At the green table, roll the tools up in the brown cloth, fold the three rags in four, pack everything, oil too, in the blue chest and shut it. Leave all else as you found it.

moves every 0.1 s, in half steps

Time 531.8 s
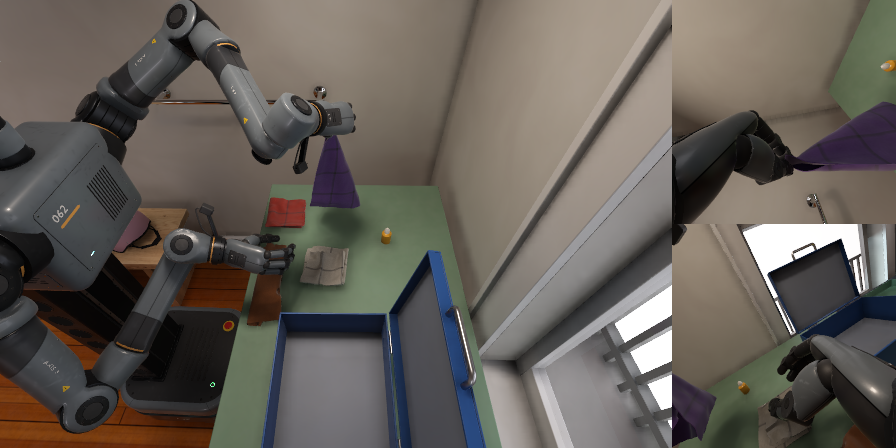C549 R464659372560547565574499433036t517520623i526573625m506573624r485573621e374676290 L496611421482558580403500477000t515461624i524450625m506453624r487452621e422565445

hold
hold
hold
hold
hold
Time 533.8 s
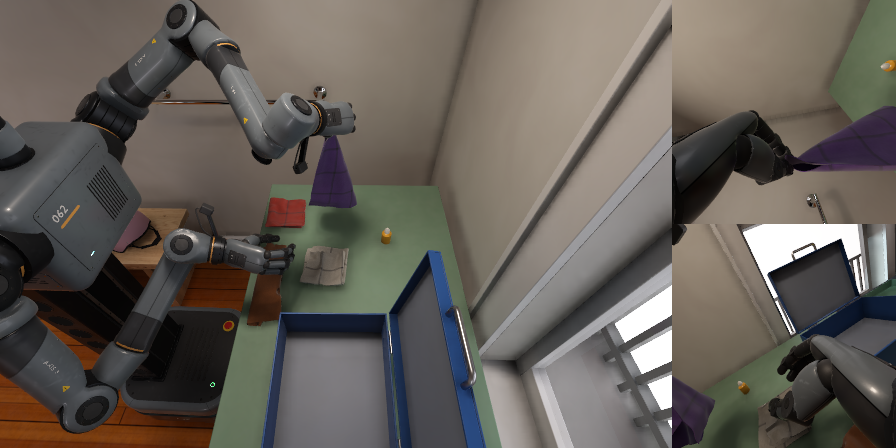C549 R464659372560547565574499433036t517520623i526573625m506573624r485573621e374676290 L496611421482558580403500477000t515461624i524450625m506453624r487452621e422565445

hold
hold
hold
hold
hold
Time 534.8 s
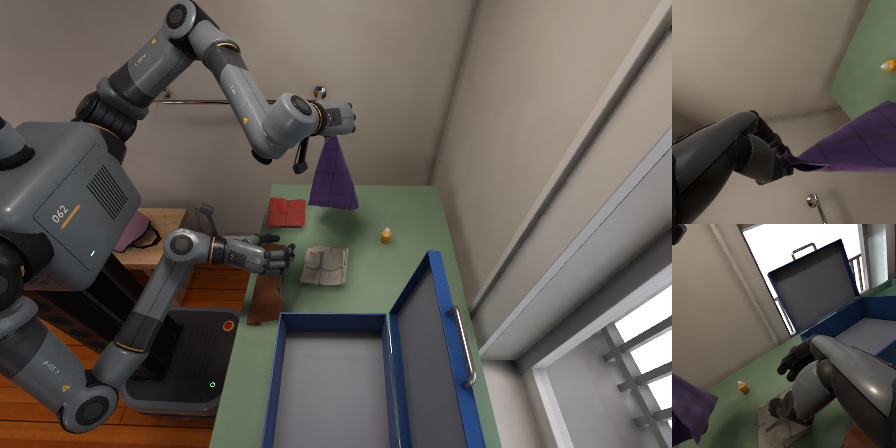C549 R464659372560547565574499433036t517520623i526573625m506573624r485573621e374676290 L496611421482558580403500477000t515461624i524450625m506453624r487452621e422565445

hold
hold
hold
hold
hold
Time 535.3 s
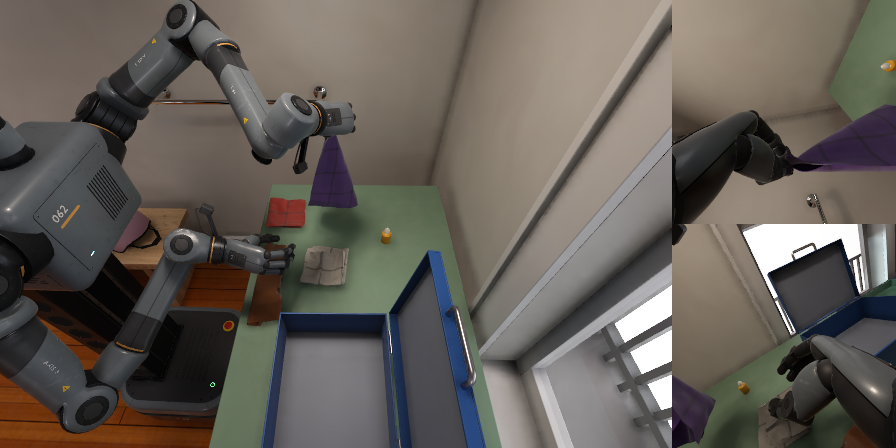C549 R464659372560547565574499433036t517520623i526573625m506573624r485573621e374676290 L496611421482558580403500477000t515461624i524450625m506453624r487452621e422565445

hold
hold
hold
hold
hold
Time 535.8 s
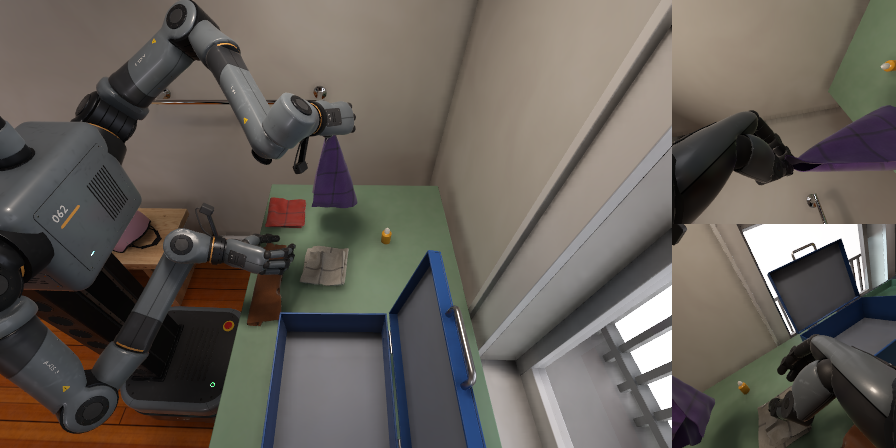C549 R464659372560547565574499433036t517520623i526573625m506573624r485573621e374676290 L496611421482558580403500477000t515461624i524450625m506453624r487452621e422565445

hold
hold
hold
hold
hold
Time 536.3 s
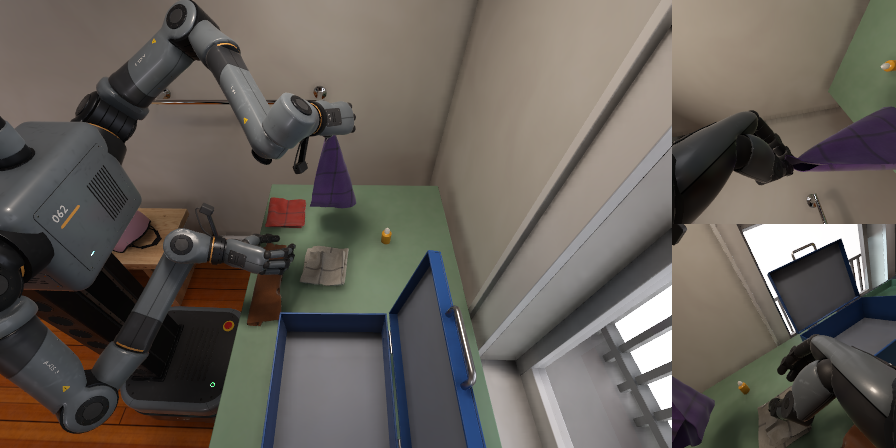C549 R464659372560547565574499433036t517520623i526573625m506573624r485573621e374676290 L496611421482558580403500477000t515461624i524450625m506453624r487452621e422565445

hold
hold
hold
hold
hold
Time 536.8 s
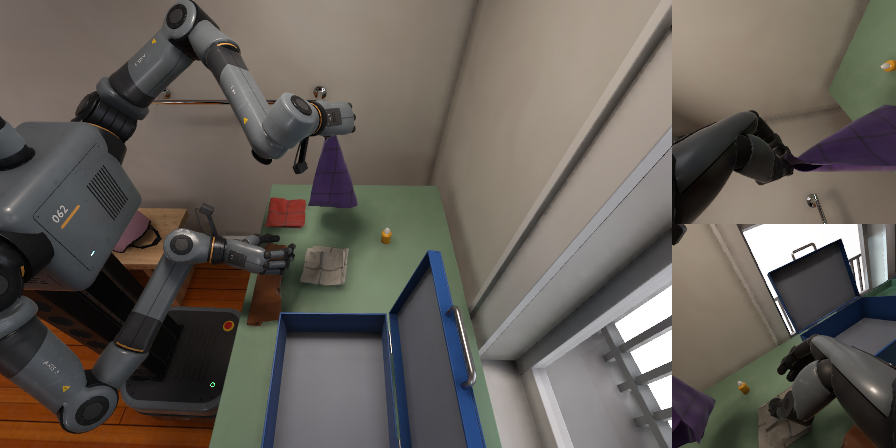C549 R464659372560547565574499433036t517520623i526573625m506573624r485573621e374676290 L496611421482558580403500477000t515461624i524450625m506453624r487452621e422565445

hold
hold
hold
hold
hold
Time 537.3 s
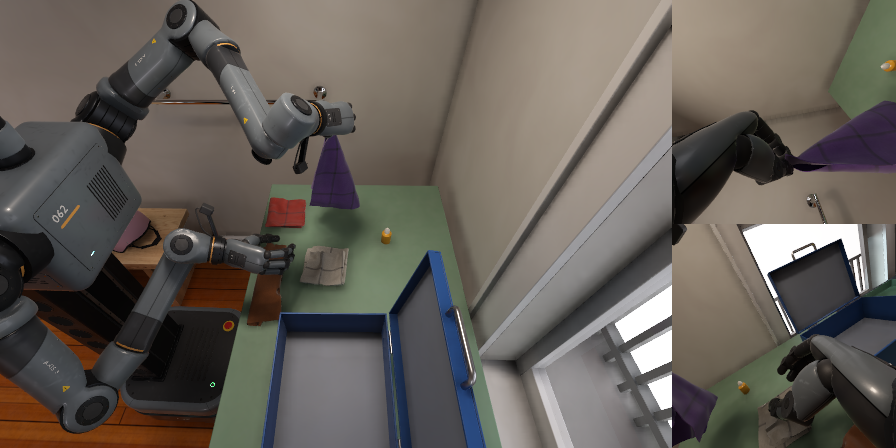C549 R464659372560547565574499433036t517520623i526573625m506573624r485573621e374676290 L496611421482558580403500477000t515461624i524450625m506453624r487452621e422565445

hold
hold
Re525486477
Re551466455
Re563454448
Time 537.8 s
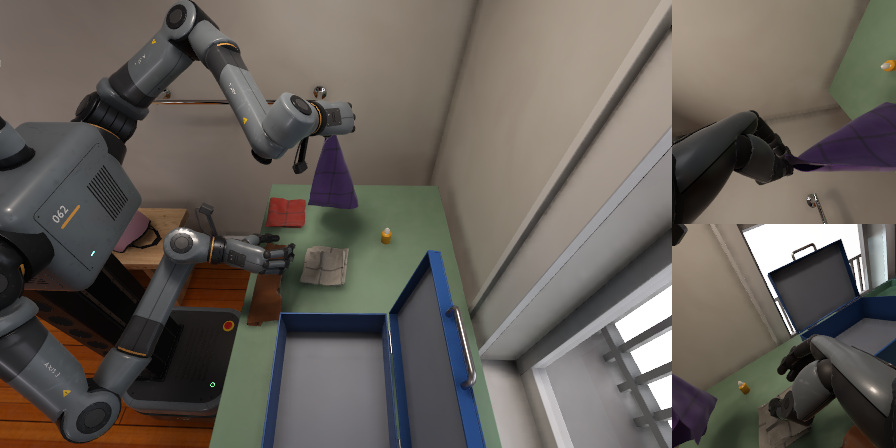C549 R464659372560547565574499432036t517520623i526573625m506573624r485573621e379673286 L496611421482558580403500477000t515461624i524450625m506453624r487452621e422565445

Re561448452
R501498502e561442457
R500498503500498500500e557438463
Rt500499500i500501500m500501500r500501500e553442469
R500500503500500500500
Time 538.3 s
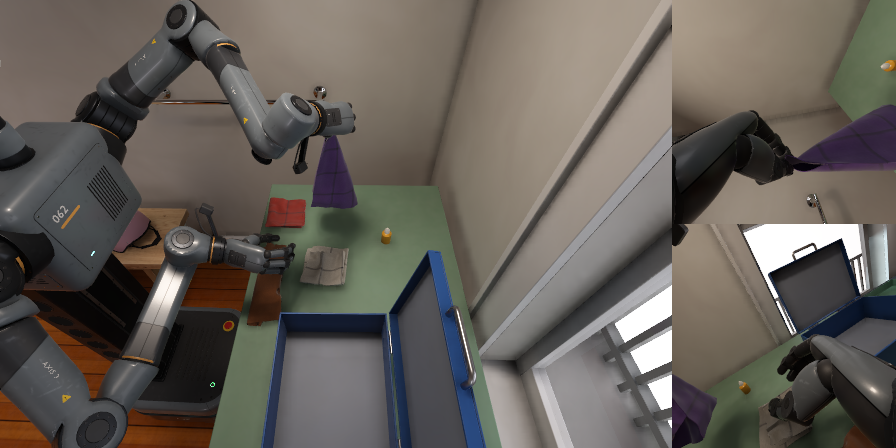C549 R464659373560547565574499433037t517520623i526573625m506573624r485574621e395658275 L496611421482558580403500477000t515461624i524450625m506453624r487452621e422565445

R501500507500502500500
R500504518502506499500
R500504528503508497500
R501506536503508497500
R502508540503510497500 L500500500
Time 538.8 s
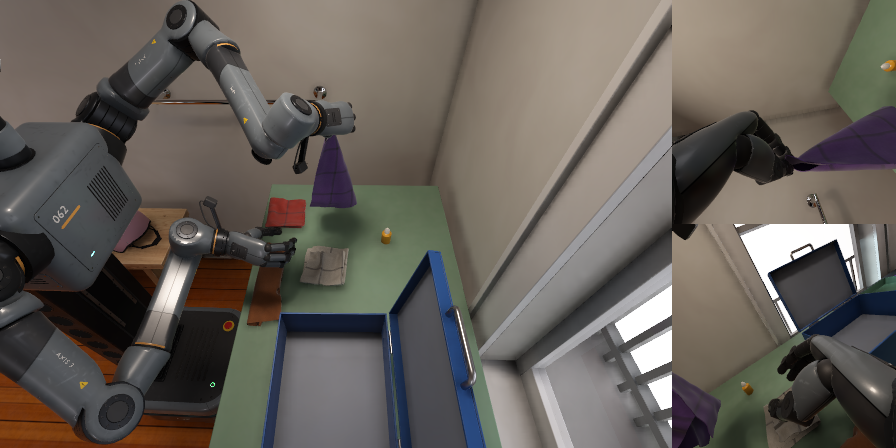C549 R465660379564545562570500428038t516520623i526574625m506574624r485574621e398661282 L496611421482558580403500477000t515461624i524450625m506453624r487452621e422565445

R502508543503512497500
R500508544505512496500
R499508543505510496500
R500508544503510495500e512508555
R502508543502512496500e513506557
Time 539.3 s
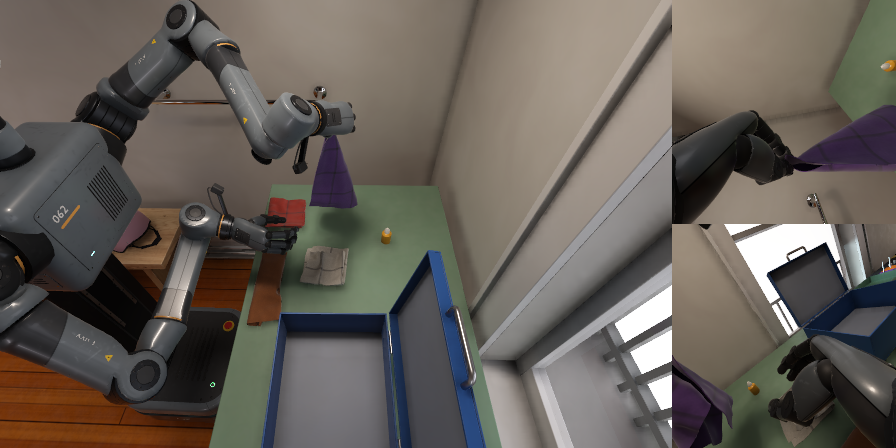C549 R465662390572540557562500421038t516520623i526574625m506574624r485574621e401666298 L496611421482558580403501477000t515461624i524450625m506453624r487452621e422565445

R502506543503512497500e509506558
R502508543503510497500e505506556
R502508543503510495500e505504556
R500508541503512495500e503502557
R500508541503512495500
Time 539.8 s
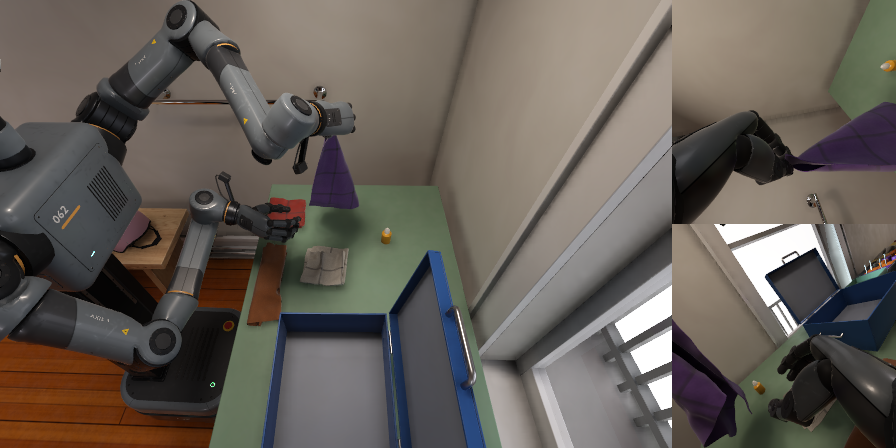C549 R466664401580535549553500415038t516520623i526574625m506574624r485574621e403667314 L496611421482558580403500477000t515461624i524450625m506453624r487452621e422565445

R502508543503510497500
R502508543503510497500
R501506536502510496500e504490549
R500506528502508496500e509484536
R499504521e509486526
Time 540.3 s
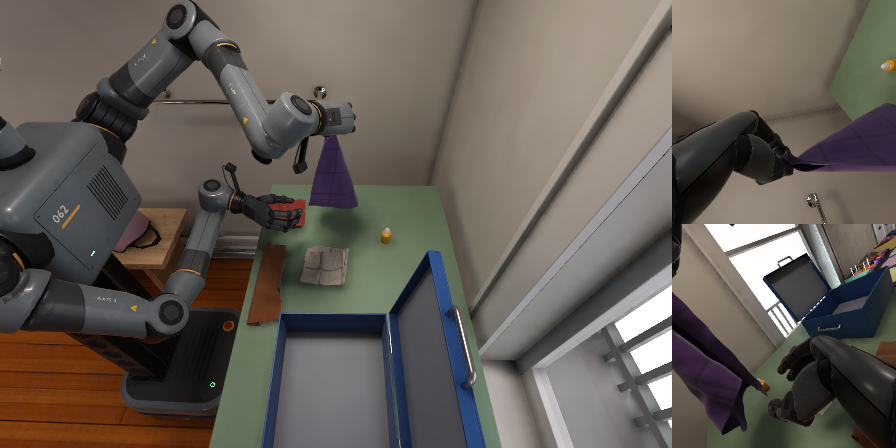C549 R467666411585531543545500411038t516520623i526574625m506574624r485574621e403665327 L496611421482558580403500477000t515461624i524450625m506453624r487452621e422565445

R500502513502502499500e504492517
R499502506500502500500e502498509
hold
hold
hold
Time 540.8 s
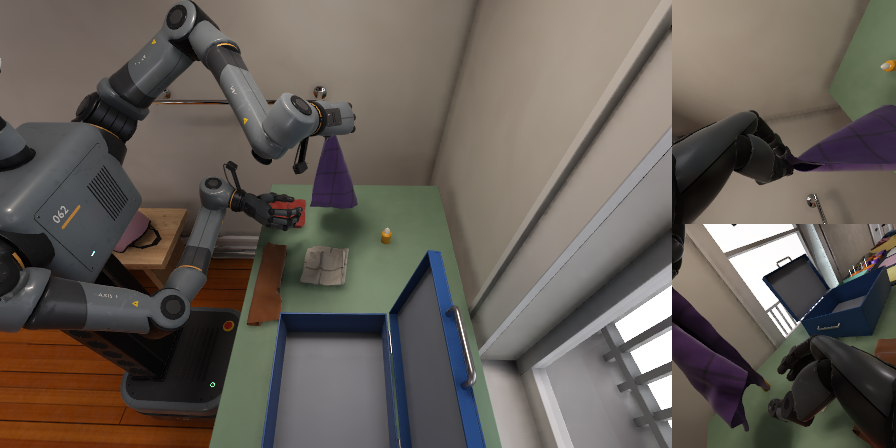C549 R467666412585531542544500410038t516520623i526574625m506574624r485574621e404664330 L496611421482558580403500477000t515461624i524450625m506453624r487452621e422565445

hold
hold
hold
hold
hold
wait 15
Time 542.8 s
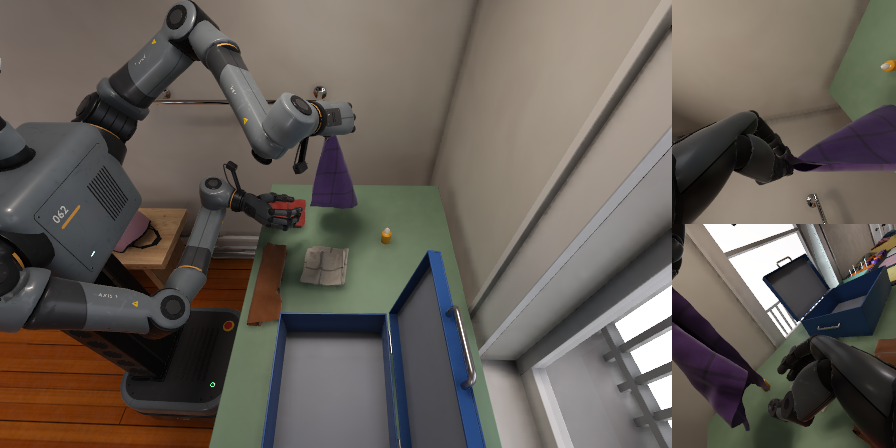C549 R467666412585531542544500410038t516520623i526574625m506574624r485574621e404664330 L496611421482558580403500477000t515461624i524450625m506453624r487452621e422565445

hold
hold
hold
hold
hold
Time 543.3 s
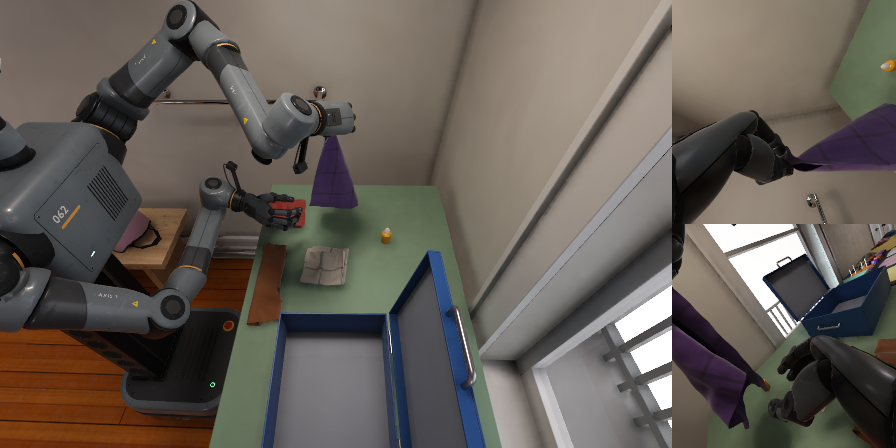C549 R467666412585531542544500410038t516520623i526574625m506574624r485574621e404664330 L496611421482558580403500477000t515461624i524450625m506453624r487452621e422565445

hold
hold
hold
hold
hold
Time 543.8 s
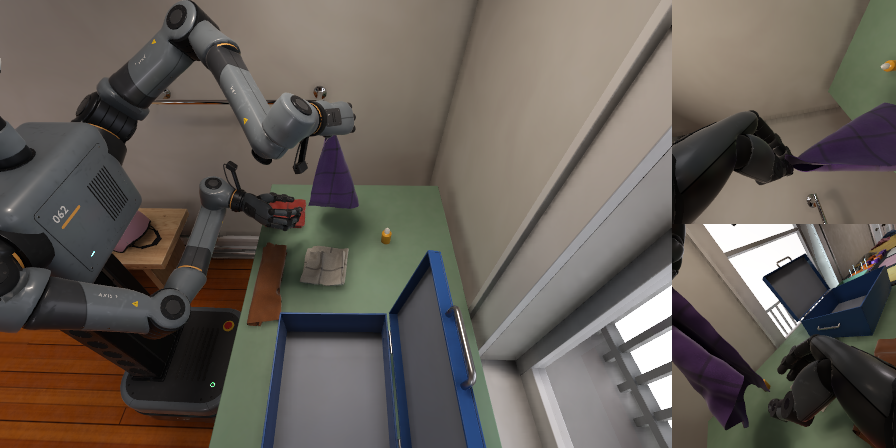C549 R467666412585531542544500410038t516520623i526574625m506574624r485574621e404664330 L496611421482558580403500477000t515461624i524450625m506453624r487452621e422565445

hold
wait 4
R503500500
R507502502
R513504503
R518504503
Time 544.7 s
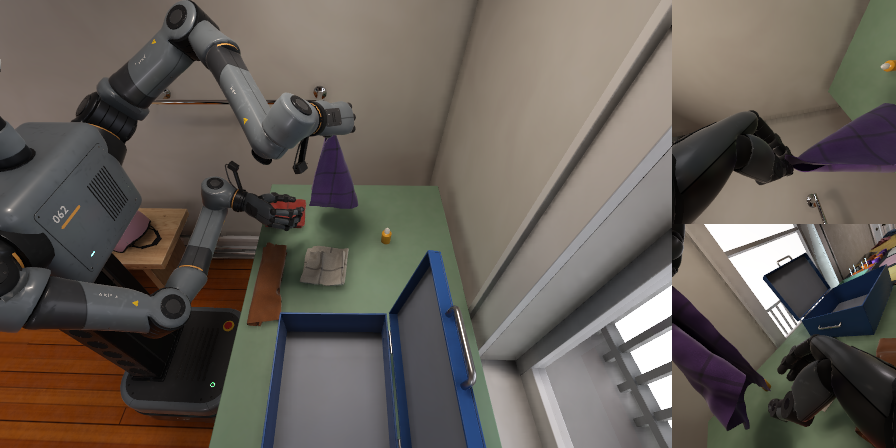C549 R468667412585531542544500410038t517520623i526574625m506574624r485574621e404664330 L496611421482558580403500477000t515461624i524450625m506453624r487452621e422565445

R521504503498500501500
R521506503
R521506503
R521504503
R521502503500500503500
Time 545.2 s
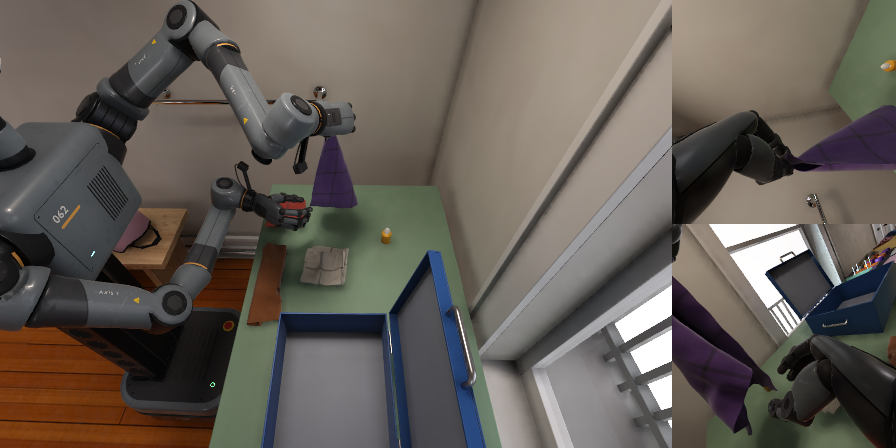C549 R474668413585532542544500410038t516520623i526574625m506574624r485574621e405662332 L496611421482558580403500477000t515461624i524450625m506453624r487452621e422565445

R521500503
R521500503
R521500503
R523500502498500501500
R520500502
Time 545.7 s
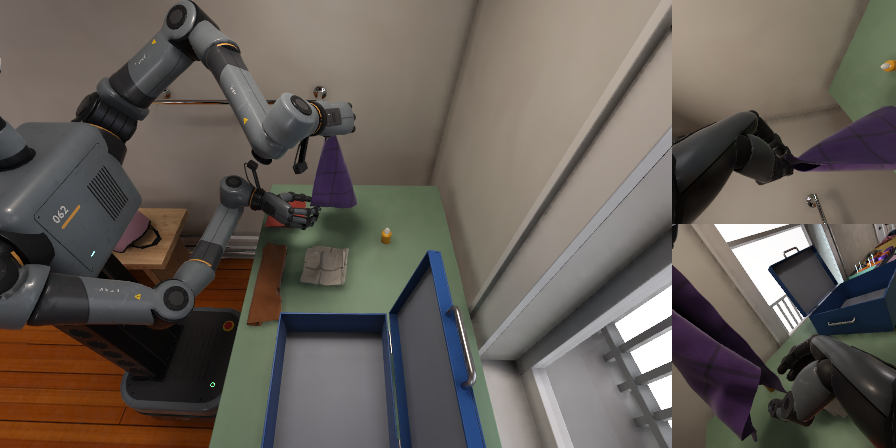C549 R480668414585533542544500410038t516520623i526574625m506574624r485574621e406660334 L496611421482558580403500477000t515461624i524450625m506453624r487452621e422565445

R514502501
R508500501
hold
hold
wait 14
Rt500504500i500495500m500496500r500496500
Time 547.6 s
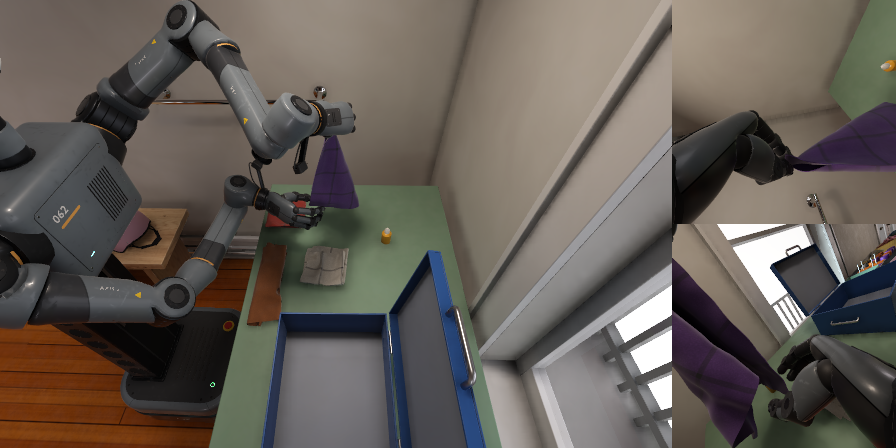C549 R482668415585534542544500410038t516520623i526574625m506574624r485574621e407660334 L496611421482558580403500477000t515461624i524450625m506453624r487452621e422565445

Rr500495500
Rt500504500i499495500m500496500r500495500
Rt500503500i499495500m500496500r500495500
Rt500503501i499495500m500496501r500495500
Rt500503501i499494500m500496501r500495500
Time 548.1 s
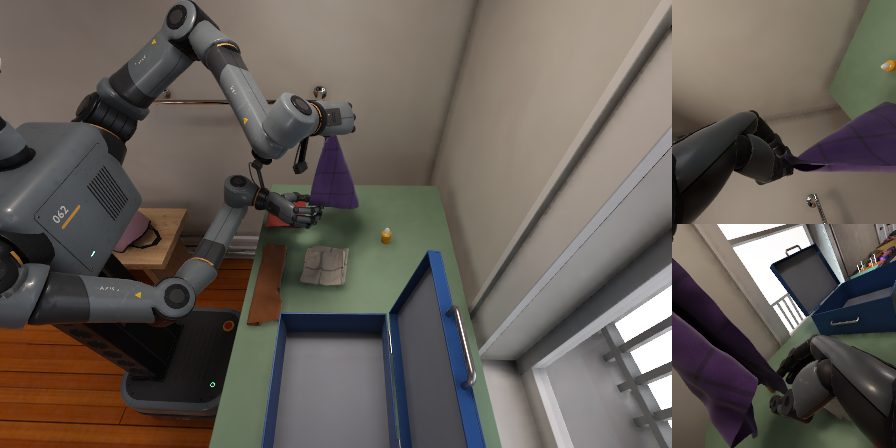C549 R482668415585534542544500410025t517525623i525566625m506568625r486566621e407660334 L496611421482558580403500477000t515461624i524450625m506453624r487452621e422565445

Rt500504500i499494500m500495500r500495500
Rt500506500i499494500m500494500r500495500
Rt500506500i499494500m500494500r500495500
Rt500505500i499494500m500494500r500495500
Rt500506500i499494500m500494500r500495500
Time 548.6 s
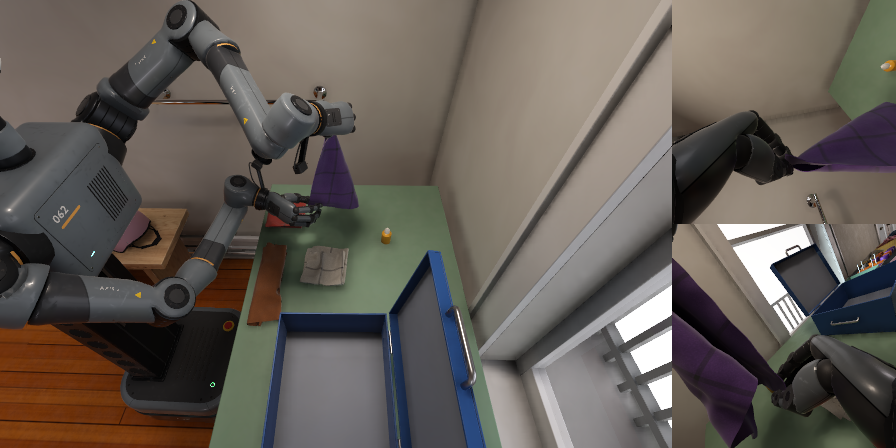C549 R482668415585534542544500410009t517532624i524557625m506559625r486559621e407660334 L496611421482558580403500477000t515461624i524450625m506453624r487452621e422565445

Rt500506500i499493500m500494500r500495500
Rt500506500i499493499m500494500r500495500
Rt500506500m500494500r500495500
Rt500507499m500493499r500495500
Rt501506498m500497498r500495500
